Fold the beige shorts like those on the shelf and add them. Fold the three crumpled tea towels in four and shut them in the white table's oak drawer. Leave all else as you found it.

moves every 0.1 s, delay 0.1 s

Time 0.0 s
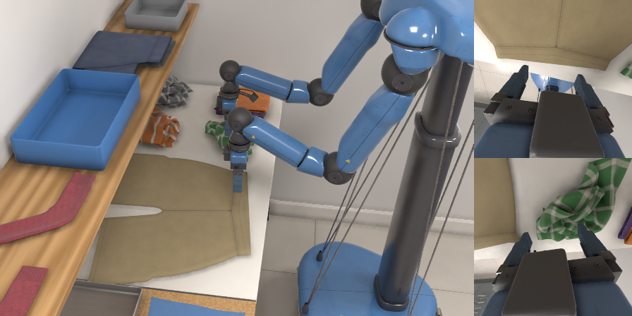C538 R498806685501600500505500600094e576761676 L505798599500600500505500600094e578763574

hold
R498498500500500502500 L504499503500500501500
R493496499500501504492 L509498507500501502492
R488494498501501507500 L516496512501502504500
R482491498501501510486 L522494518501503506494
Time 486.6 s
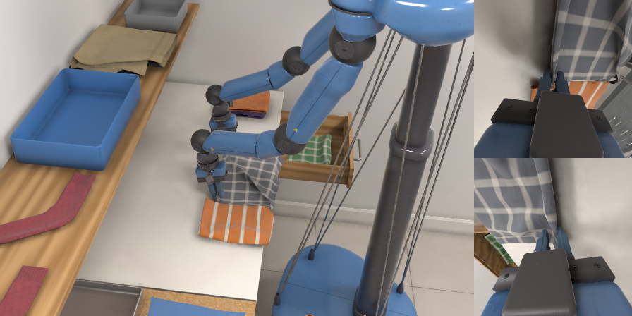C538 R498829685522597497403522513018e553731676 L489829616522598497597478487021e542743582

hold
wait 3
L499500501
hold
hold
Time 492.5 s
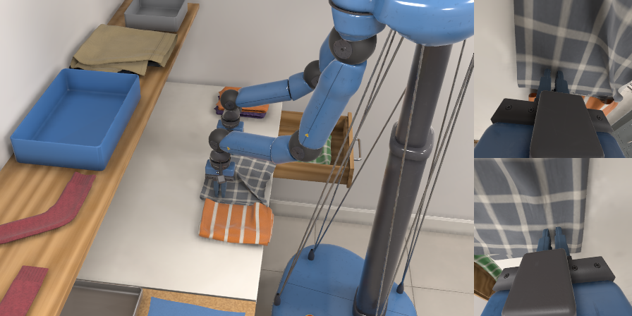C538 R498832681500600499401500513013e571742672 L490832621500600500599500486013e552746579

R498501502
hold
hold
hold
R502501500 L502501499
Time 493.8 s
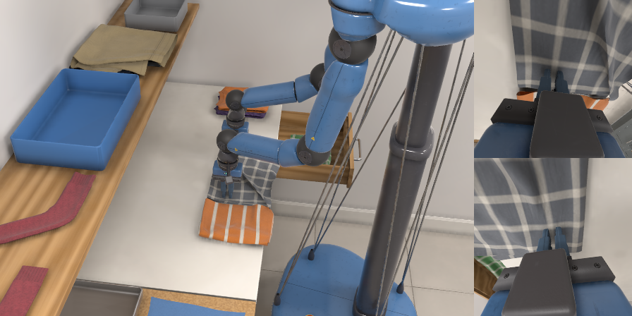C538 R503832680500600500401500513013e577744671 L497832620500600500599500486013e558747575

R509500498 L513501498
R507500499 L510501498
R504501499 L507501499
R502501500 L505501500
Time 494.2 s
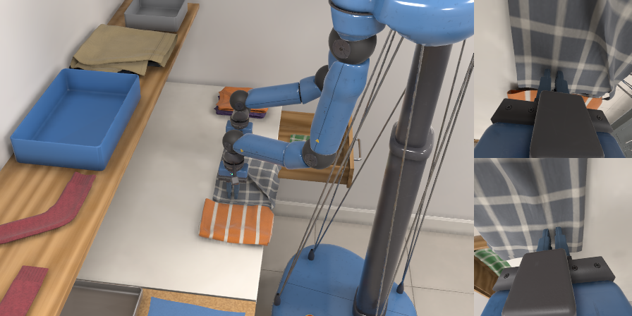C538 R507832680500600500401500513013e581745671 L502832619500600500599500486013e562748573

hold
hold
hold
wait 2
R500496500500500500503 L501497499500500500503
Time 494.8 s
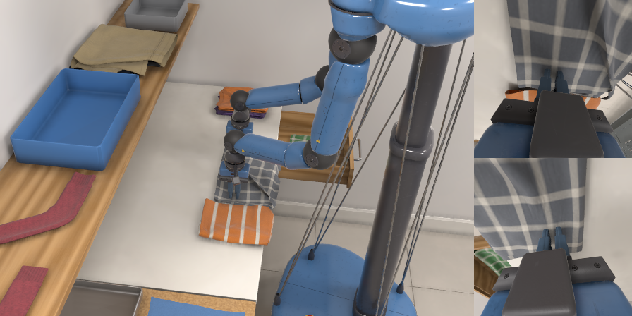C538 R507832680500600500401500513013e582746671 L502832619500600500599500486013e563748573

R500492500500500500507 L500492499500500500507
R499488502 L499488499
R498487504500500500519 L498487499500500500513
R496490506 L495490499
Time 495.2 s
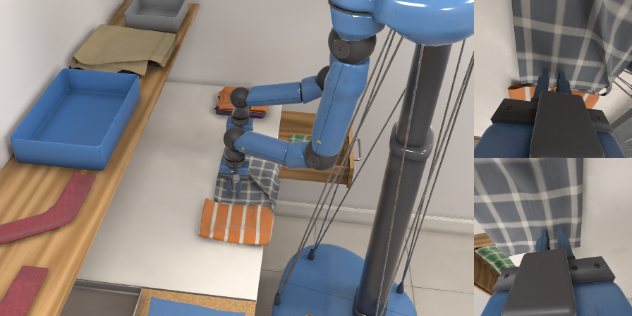C538 R507828680500600500401500513027e583746671 L502828619500600500599500486027e564748572

R494495508500500500513 L491494498500500500512
R492498511 L486497498
R490498513501500500506 L483499499500500500506
R491499511 L485499499
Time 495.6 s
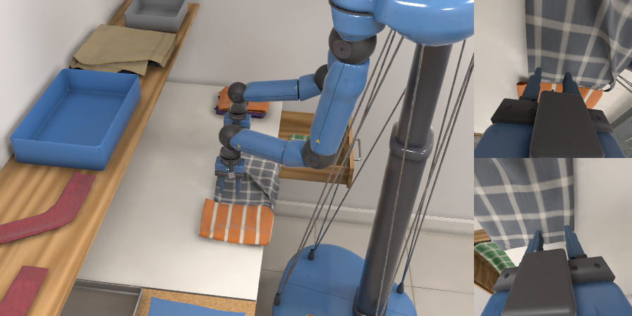C538 R504826684500600500401500513050e581745672 L498826618500600500599500486050e562748573

R493499509500500500500 L490499498
L495499499
hold
R500500500 L500500500
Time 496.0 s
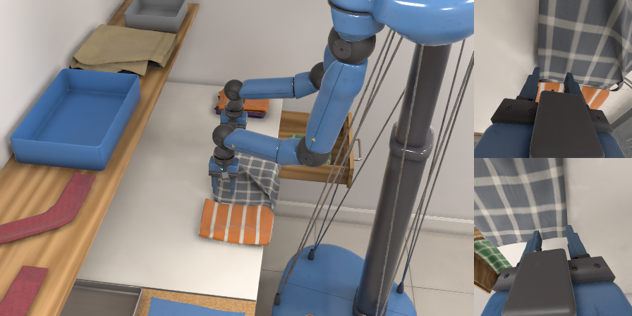C538 R502826687500600500401500513050e577744673 L494826618500600500599500486050e558748574

hold
hold
R500502500 L500502500
R500504500500500500497 L500504500
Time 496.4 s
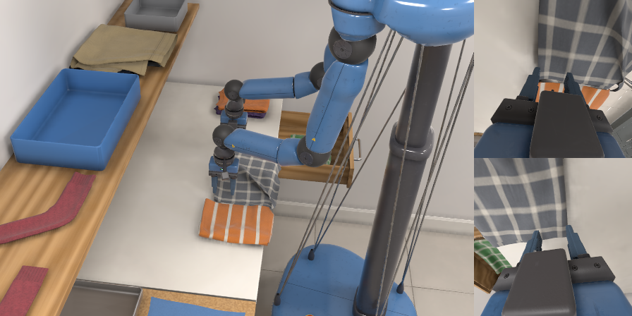C538 R501826687500600500401500513050e577744673 L494826618500600500599500486050e558748575

R500506500 L501506500
R499508500 L501508500
R499510500500500500495 L500510500
R500510500 L500509500
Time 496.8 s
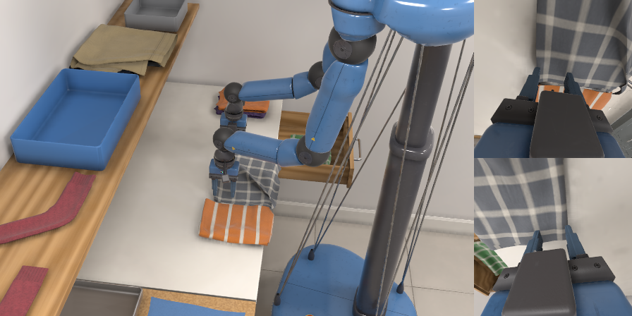C538 R501829687500600500401500513045e576743674 L494829618500600500599500486050e558747575

R500507500 L500507500
R499504500 L501505500
R499502500500500500497 L501503500
hold
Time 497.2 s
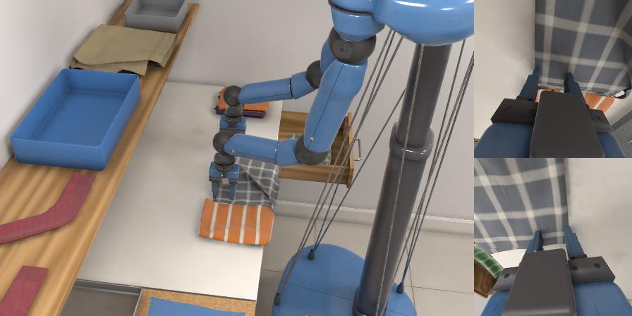C538 R501832688500600500401500513042e574743674 L494832618500600500599500486050e557747576

hold
hold
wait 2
R500501500500500501497 L499501500500500500492
R499501500500500501490 L498501500500500500490
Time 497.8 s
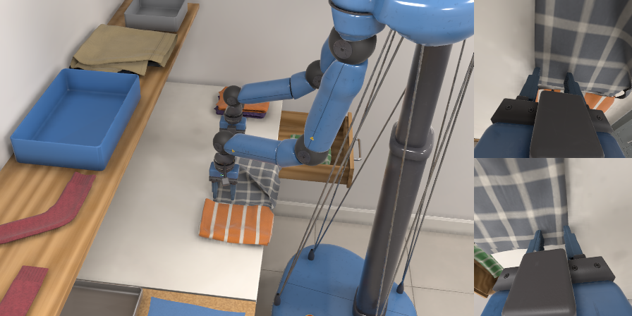C538 R501832688501600500401501513042e573743674 L494832618500600500599500486050e557747576

R498501500500500500490 L497501500
R497501500 L497501500
R497501500500500500497 L496501500500500500490
R497501500500500500492 L496501501500500500490
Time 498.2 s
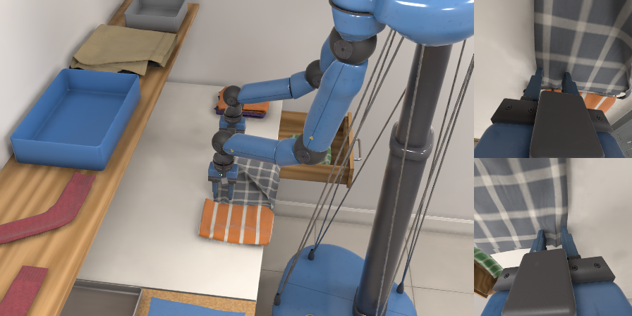C538 R500832688500600500401500513032e573742674 L493832618500600500599500486040e556747576

R497501500 L497501501
R497501500 L497501500500500500490
R498501500500500500497 L497501500500500500490
R498501500500500500490 L497501500500500500497
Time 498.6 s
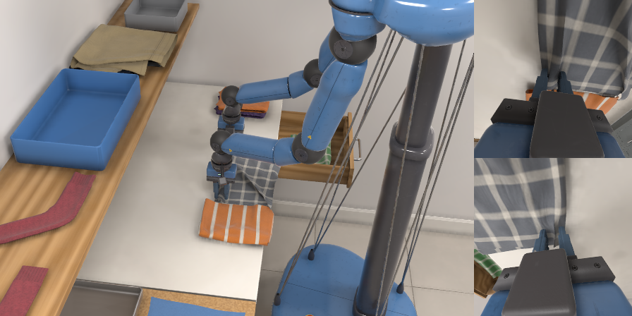C538 R499832688500600500401500513024e571742674 L491832618500600500599500486021e554747577

R497501500500500500495 L497501500
R497501501500500500493 L497501501500500500494
R498501501500500500493 L497501501
R498501500500500500493 L496501500500500500493
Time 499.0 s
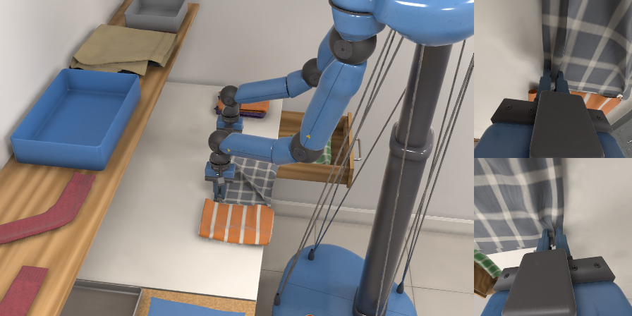C538 R498832688500600501401500513014e570741674 L490832618500600500599500486014e553746578

R496501500 L496501500500500500493
R496501501499500500495 L496501500500500500494
L497501500500500500494
R499501500 L499501500500500500494
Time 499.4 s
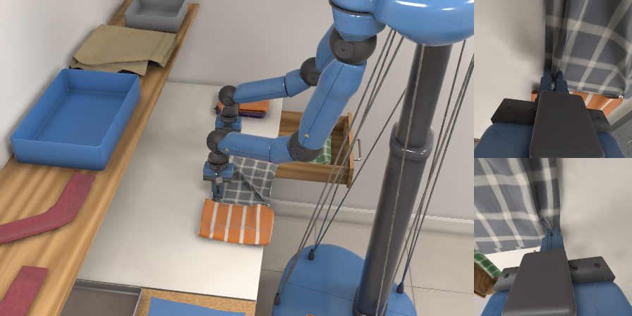C538 R497832688500600500401500513003e568740675 L489832618500600500599500486011e552746578

hold
hold
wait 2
R500498500 L500498500
R500494500 L500495500
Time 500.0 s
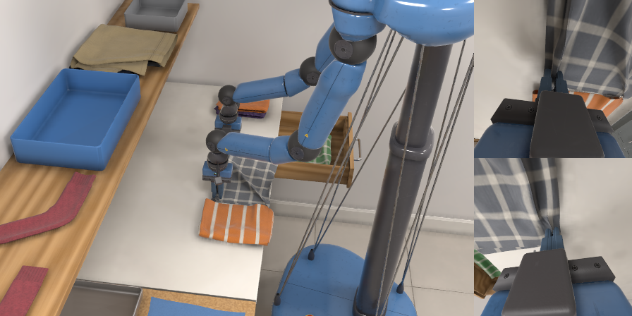C538 R496832688500600500401500513003e568740675 L488832619500600500599500486011e552746578

R500490500 L500490500
R500486499 L500486500
R498484499 L498485500500500499500
R496485500 L495485500500500497500
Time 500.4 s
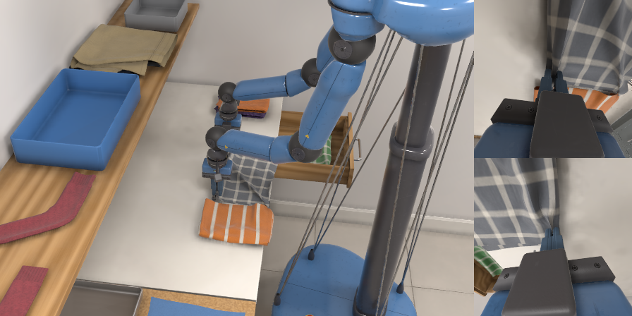C538 R496827688500600500401500513003e571741674 L488827619500600500599500486010e553746577

R492486501500500499500 L491485501499500495500
R488488502 L487487502499500495500
R487493502500500498500 L485493502499500495500
R489497502 L486498501499500495500
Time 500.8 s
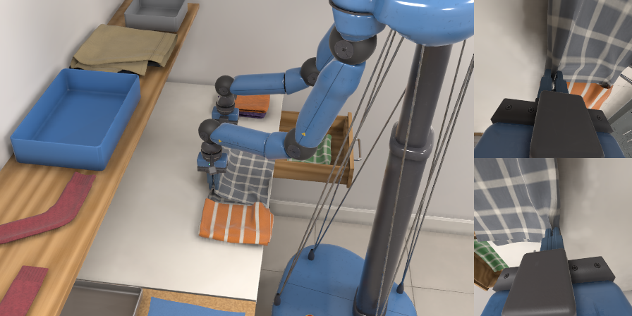C538 R493822688501600500401501513003e568740675 L485822619506600499599494486010e548745580

R490502501500500498500 L487502501500500496500
R492506501500500498500 L489505501500500497500
R494506500 L491506501500500498500
R496505500500500499500 L493505501500500498500
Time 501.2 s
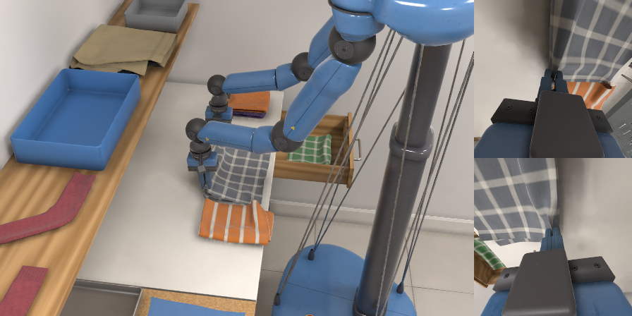C538 R488823689504600500401504513003e559735676 L478823620513599499598487487010e537740584

hold
L499501500
R501500500 L500500500
hold
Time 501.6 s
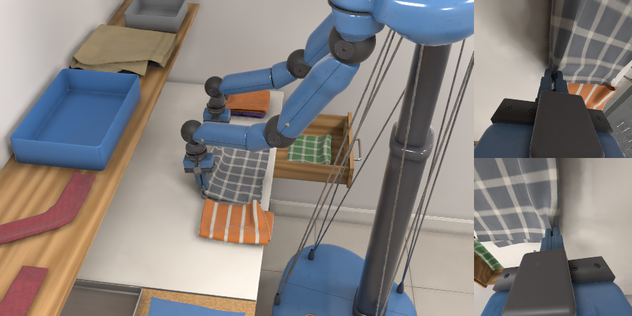C538 R487824689505600500401505513003e557734676 L477824620514599499598486487010e535739585

hold
hold
hold
hold
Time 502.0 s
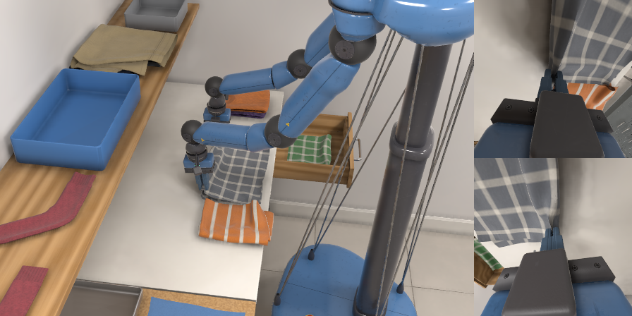C538 R487824689505600500401505513003e557734676 L477824620514599499598486487010e535739585

R500502500 L500501500
R500504500 L500503500
R500506500 L500504500500500499500
R500508500500500501500 L500505500499500498500
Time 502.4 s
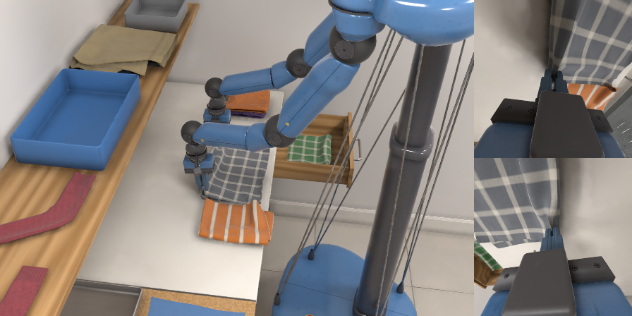C538 R487826689505600500401505513003e556733677 L477825620514599499598485487010e534739586

R500509500 L499506500
R501508500500500501500 L499506500500500499500
R500506500 L500505500500500499500
R501505500500500500513 L500503500500500499500
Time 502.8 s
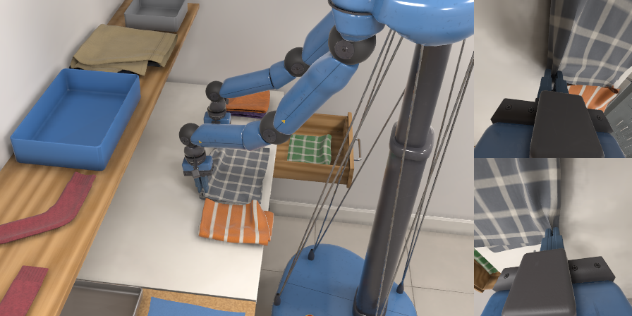C538 R487829689504600500401504513003e555733677 L476828620516599498598484487010e532737587

R500502500 L500501500
hold
hold
hold
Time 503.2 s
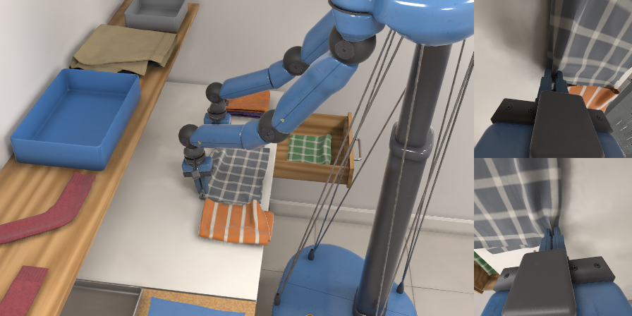C538 R487830689504600500401504513013e554732677 L476828620517599498598483487010e531736587

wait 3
L500500500
R500496500500500501500
R501490500500500502500
R502484500500500502500
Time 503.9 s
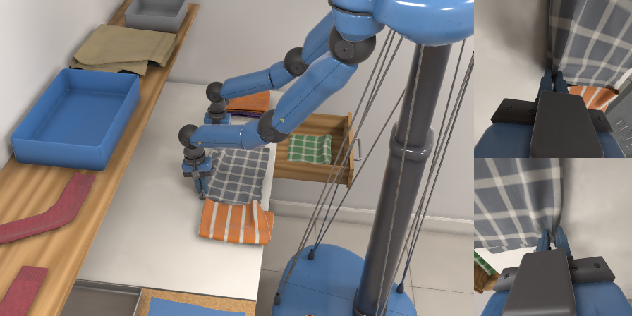C538 R487829689503600500401503513016e555733677 L476828620517599498598483487010e531736588

R504481501500500502500
R511483502501500502497
R522487504501500501497
R530491506500500500500
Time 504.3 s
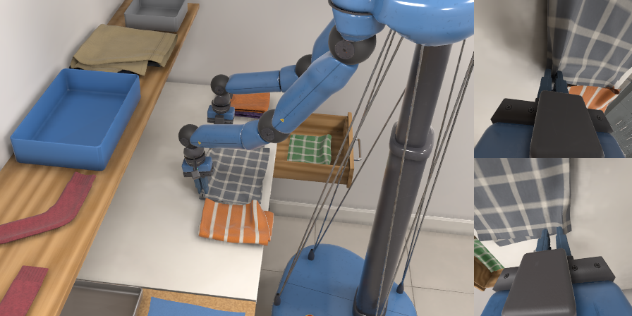C538 R491821690500600501401500513016e565739675 L476828620517599498598483487010e531736588

R536494508
R538497507500500500496
R536500505
R533503504
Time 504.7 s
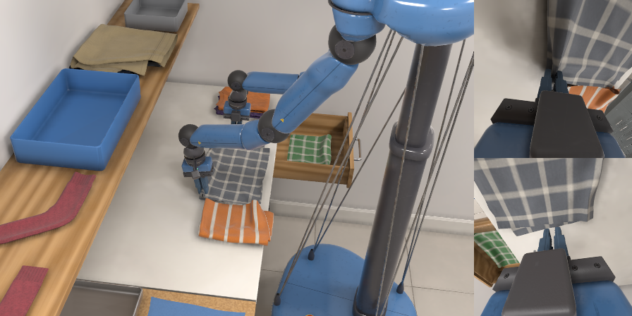C538 R506819692499600500401499513010e581745674 L476828620517599498598483487010e530736588

R532506503
R531508502500500499490
R529510501
R524510501
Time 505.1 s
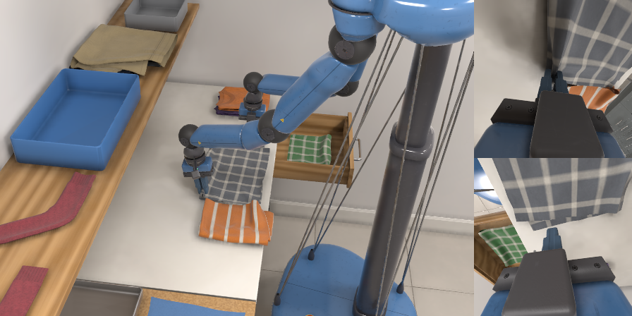C538 R520822693500600500401500513000e594748671 L476828620517599498598483487010e531736588

R518509501
R510506500
R504502500
R501500500
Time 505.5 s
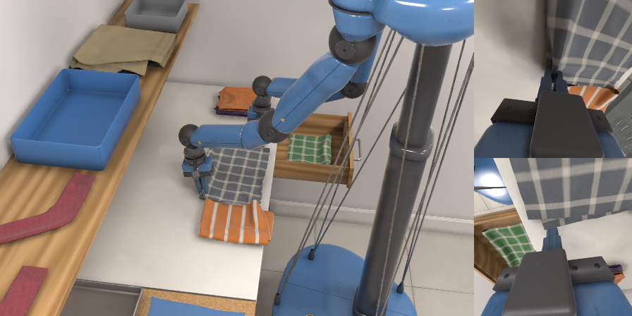C538 R527825693500600500401500513000e601749669 L477828620517599498598483487010e531736588

R500500500
hold
R500501500
R501504500
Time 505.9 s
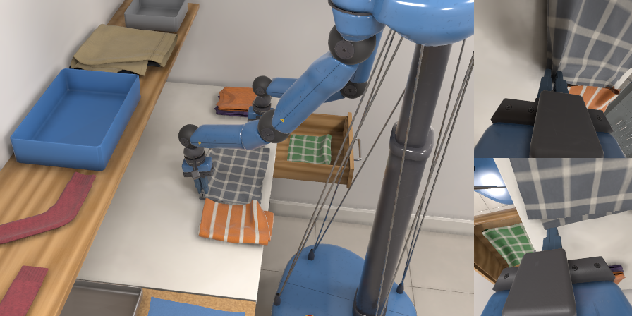C538 R527825693500600500401500513000e601749669 L476828620517599498598483487010e531736588

R501508500
R502511499
R502511499
R501510499
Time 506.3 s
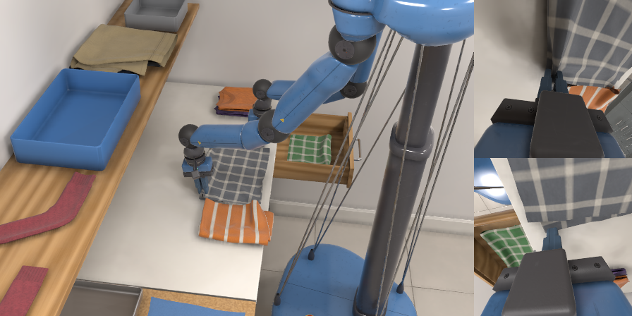C538 R527830693500600500401500513000e601749670 L476828620517599498598483487010e531736588

R501508500
R501506500
R501503500
R502501500
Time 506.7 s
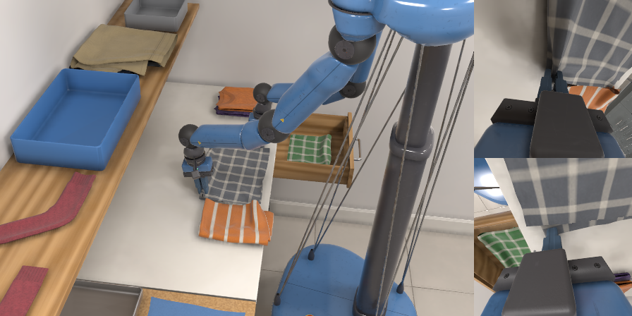C538 R527832693500600500401500513000e600749670 L476828620517599498598483487010e531736588

R505501499
R507501498
R509501498
R510501498
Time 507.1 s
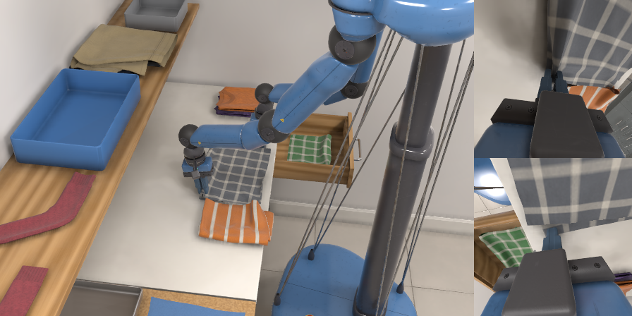C538 R529832693500600500401500513000e602749669 L476828620517599498598483487010e531736588

R509501499
R507501499
R505501499
hold
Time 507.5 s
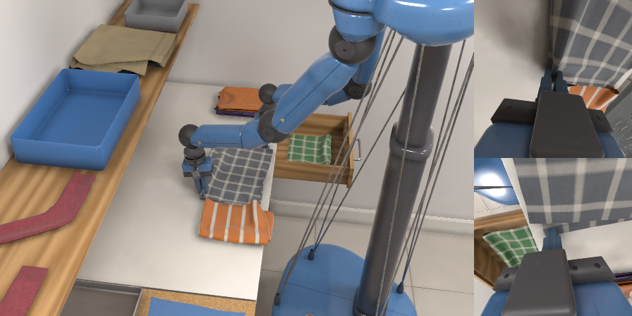C538 R532832692500600500401500513000e605749668 L476828620517599498598483487010e531736588

hold
hold
R502501500 L502500500
R503501500 L503500500
R505501499 L505500499
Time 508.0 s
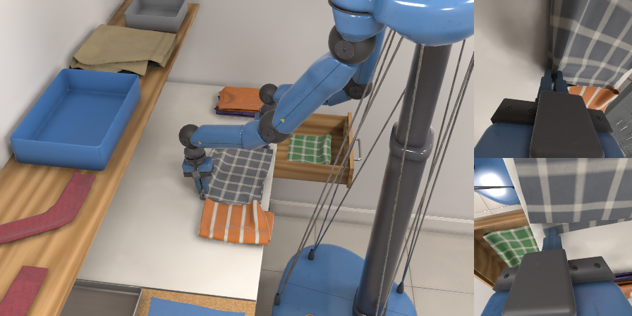C538 R533832692500600500401500513000e605749668 L477828620517599498598483487010e531736587

R506501499 L507499499
R507501499 L509500499
R507501499 L509500499
R507501499 L509500499
